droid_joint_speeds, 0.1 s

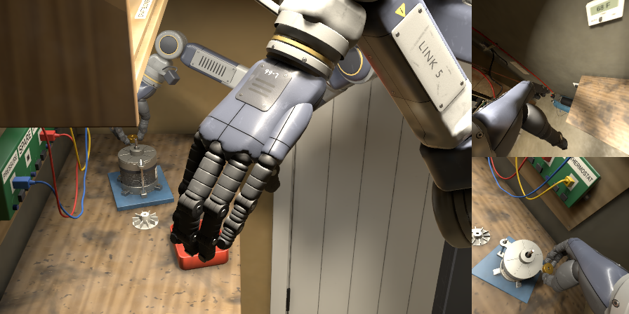R joints 79 52 -36 69 50 -82 -32, 432 -612 975, -1 1 -100, 99 -15 -1, 17, tips 14 30 124, 24 62 125, 6 61 125, -10 40 63, -21 39 57. L joints 23 104 -28 51 33 -110 27, 625 278 1353, 4 -8 -100, -93 -36 -1, 96, tips 15 12 123, 21 -106 124, 4 -106 125, -13 -107 122, -28 -104 102. Torso joints 632. Base. Camera 851 721 1678, -40 -78 -48, -89 46 0

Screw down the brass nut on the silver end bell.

[-0.23, -0.35, -0.08, 0.65, -1.65, -0.05, 2.38, 0.98, 0.000, 0.000, 0.000, 0.000, 0.000, 0.000, 0.000, 0.000, 0.000, 0.000, 0.000, 0.000, 0.006, 0.001, -0.015, 0.00, 0.00, 0.00, 0.01, 0.00, -0.01, 0.00, 0.00, 0.000, 0.000, 0.000, 0.000, 0.000, 0.000, 0.000, 0.000, 0.000, 0.000, 0.000, 0.000, 0.000, 0.000, 0.000, 0.000, 0.000, 0.000, 0.00]
